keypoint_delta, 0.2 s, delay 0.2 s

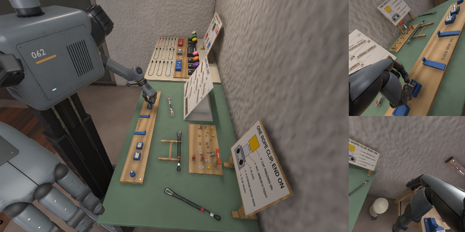R -163 263 106, 0 100 0, 88 0 -47, 96, tips 17 -13 122, 29 106 123, 6 107 125, -18 107 121. L -154 739 919, 1 100 0, -85 1 53, 0, tips 17 -35 108, 25 -54 109, 6 -44 67, -13 -42 60. Base. Camera 794, 1 68 73, 100 -2 0

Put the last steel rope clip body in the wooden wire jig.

R500500500 L500500500496500502504500497t500504500i501493500m500500507r500501507 B500500500
